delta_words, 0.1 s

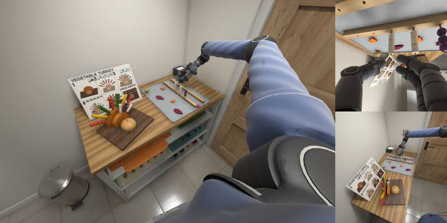R 92 526 942, -78 57 -27, 32 -1 -95, 24, tips 0 -24 176, 15 23 178, -15 23 178. Base. Camera 666, 0 70 72, 100 0 0

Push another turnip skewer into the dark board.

R right 8 down 9 away 8 ccw 2 tipright 1 close 1t500501500i500500500m500500500 B500500500
